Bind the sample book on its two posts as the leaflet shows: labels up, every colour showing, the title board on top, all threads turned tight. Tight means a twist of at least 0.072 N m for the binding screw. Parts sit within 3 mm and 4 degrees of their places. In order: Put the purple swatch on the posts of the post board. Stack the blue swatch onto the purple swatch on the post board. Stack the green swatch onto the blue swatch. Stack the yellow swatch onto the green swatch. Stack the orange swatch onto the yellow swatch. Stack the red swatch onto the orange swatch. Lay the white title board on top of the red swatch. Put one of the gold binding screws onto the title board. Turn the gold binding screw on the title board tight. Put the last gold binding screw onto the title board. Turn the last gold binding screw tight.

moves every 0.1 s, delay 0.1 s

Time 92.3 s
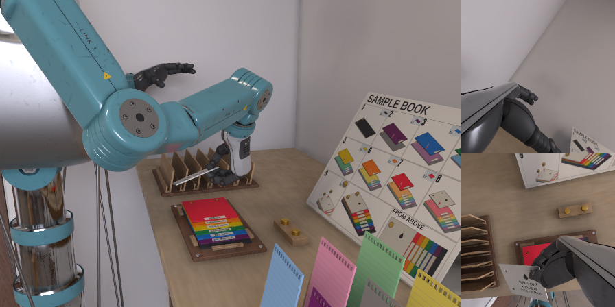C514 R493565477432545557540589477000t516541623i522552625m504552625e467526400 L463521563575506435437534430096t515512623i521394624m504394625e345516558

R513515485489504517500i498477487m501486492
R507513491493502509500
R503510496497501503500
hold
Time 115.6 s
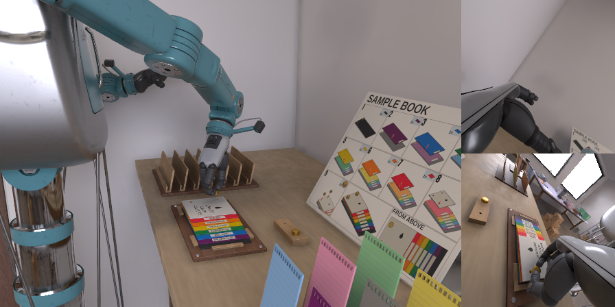C514 R492582488500600500458500409004t518533606i518559608m506545563e476499457 L463521563575506434437534430096t515512623i521394624m504394625e345516559

Re509499497 L500508500e499498512
Re514501494 L500513500e499501514
Re516505492 L501515500e500505513
Re515507491 L501516500e500507512
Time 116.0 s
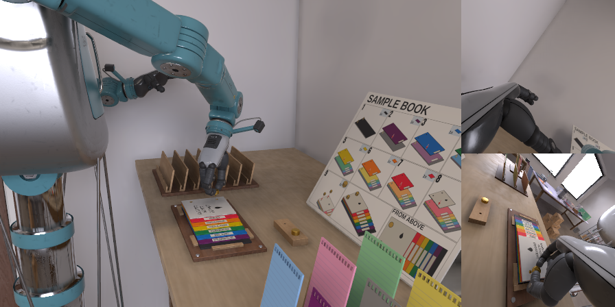C514 R492582488501600500458500409004t518533606i519559608m506545563e479499455 L463525563575506435437534430096t515512623i521394624m504394625e345515562

Re514507492 L500516500e501507510
R500500500e511506494 L499514500e501506509
Re508505496 L500510500e501503509
L500506499e501499509
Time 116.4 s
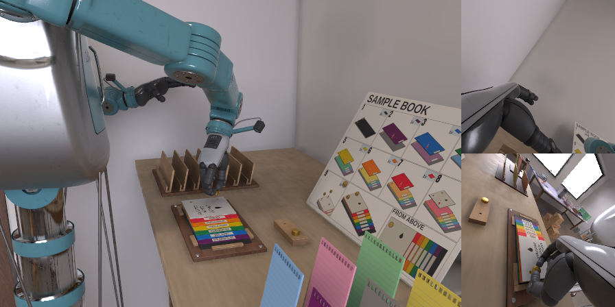C514 R493582488501600500458501409004t518533606i519559608m506545563e485502452 L463531563575506435437534430096t515512623i521394624m504394625e345518567

Le501497506
L500500500
hold
hold
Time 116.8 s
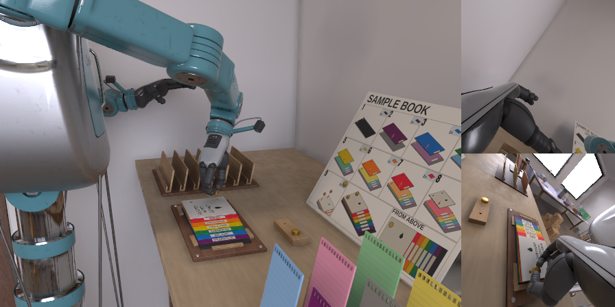C514 R492582488500600500458500409004t518533606i519559608m506545563e486503451 L463532563575506435437534430096t515512623i521394624m504394625e345518569

R500501499
R501502498
R502504498
R501505499e497507499
R500504500e496509499
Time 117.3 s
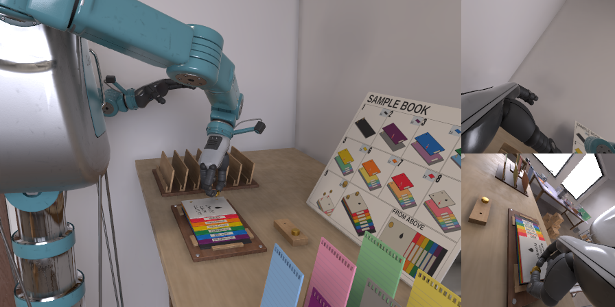C514 R493583487501600500458500409004t518533606i519559608m506545563e486503451 L463532563575506435437534430096t515512623i521394624m504394625e346518569

R500504499i501494496e497508499
R500504499e498506500
R500503500
hold
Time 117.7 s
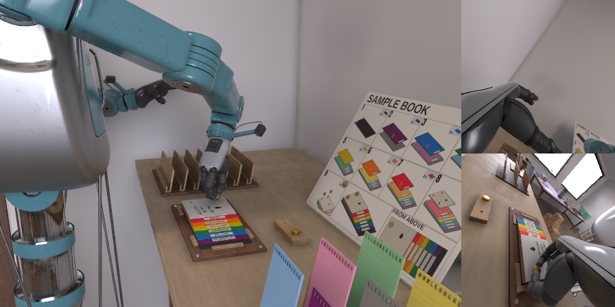C514 R493584487500600500458500409004t518533606i518559608m506545563e485507451 L463532563575506435437534430096t515512623i521394624m504394625e346518569

hold
hold
hold
R500501500500506501500t499505498i501493496
R499502500500514501500e497509498
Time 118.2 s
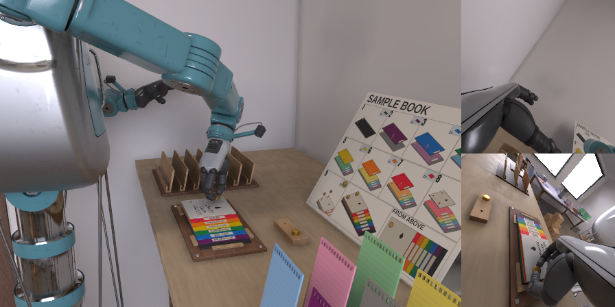C514 R493585487500600500457500410004t518533606i518559607m506545563e485507451 L463532563575506435437534430096t515512623i521394624m504394625e346518569

R499503501500532500500t500505498i502492496
R499503501500550500500
R500503501500560500500
R500503501500562500500
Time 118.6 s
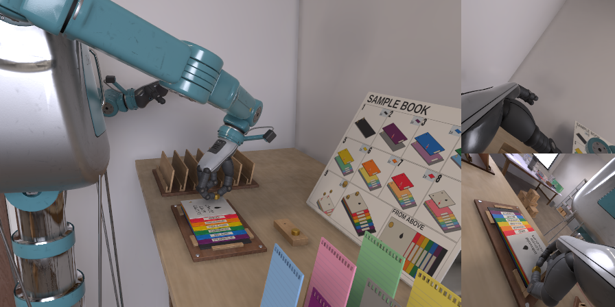C514 R493585488500600500417500445004t517533606i519559607m506545563e485510447 L463532563575506435437534430096t515512623i521394624m504394625e346518569

R501503501500562500500e513513447
R501503501501561501500
R501502500501561501500 L500500500
R502502500500562500500e497513437
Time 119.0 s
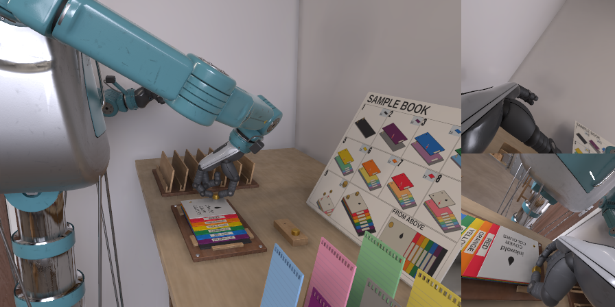C514 R493585488500600500405500530004t517533606i519559607m506545563e490515427 L463532563575506435437534430096t515512623i521394624m504394625e346518569

R502503499500561500500
R501503499501559500500
R500502499502556501500e472525459
R500502499501555501500e457538471
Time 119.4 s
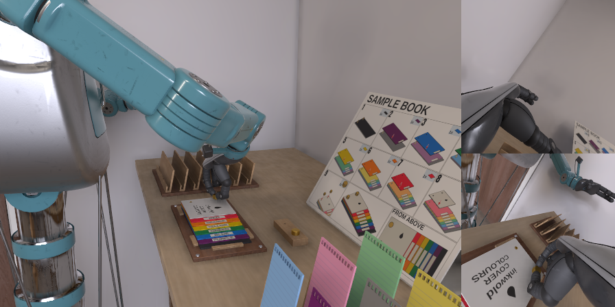C514 R494585488501600499462501592004t517533606i519559607m506545563e488520403 L463532563575506434437534430096t515512623i521394624m504394625e345518569

R500502499501555500500
R500502499500555500500e455535494
R500502499500557500500
R500502499500560499500
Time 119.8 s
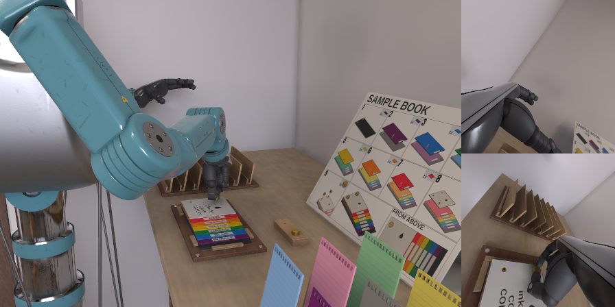C514 R494585488500600499539501592004t517533606i519559607m506545563e470534395 L463532563575506434437534430096t515512623i521394624m504394625e345518569

R500502498501550499500
R500502499501528499500
hold
Rt502506497
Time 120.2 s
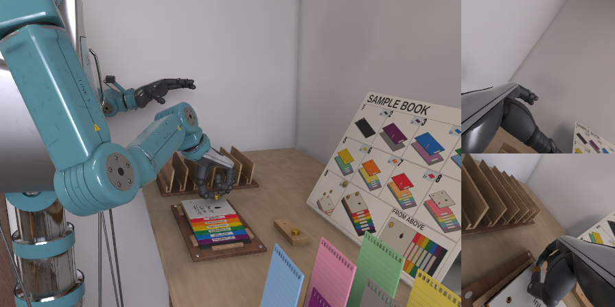C514 R494585487500600500583500556004t517533606i519559607m506545563e454545403 L463532563575506435437534430096t515512623i521394624m504394625e345518569

hold
R500500500500500500500
hold
hold
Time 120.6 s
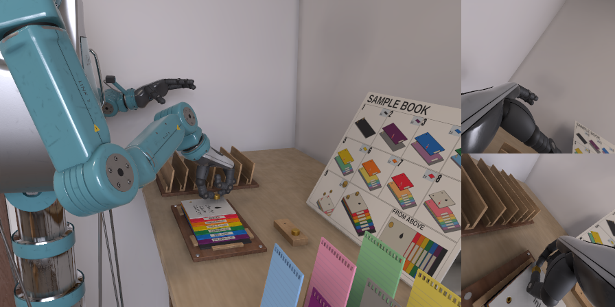C514 R494585487500600500583500556004t518533606i519559608m506545563e454545403 L463532563575506435437534430096t515512623i521394624m504394625e345518569

hold
R500501500500494500500t500504498i500495497
R499502500500485500500t500501500i500499500
R499501501499467500500t500499500i500501500
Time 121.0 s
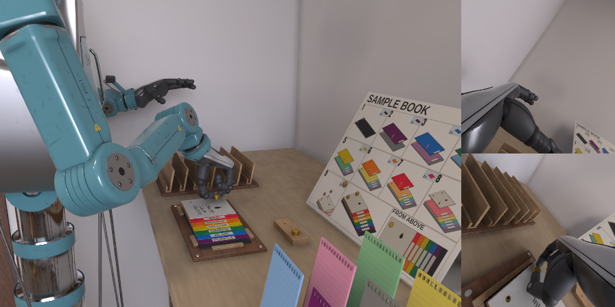C514 R494585487501600500579499561004t518533606i519559607m506545563e454545402 L463532563575506435437534430096t515512623i521394624m504394625e345518569

R499501501499450500500t500498500i501501500
R500499500500443501500t500497500i500502500
R501498500501443501500t500497500i500503500
R501498501501445501500i500503500
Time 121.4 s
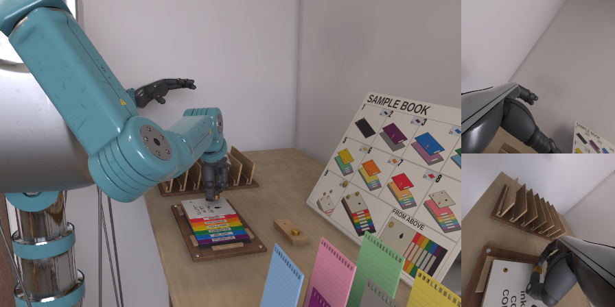C514 R493585487501600499521501598007t518531606i519561608m506545563e469535395 L463532563575506435437534430096t515512623i521394624m504394625e345518569

R501498501501446501500i500503500m500500501
R501498501500445501500i499502500m500499505
R500498501500442501500m500498507
R499499502500439501500m500498508
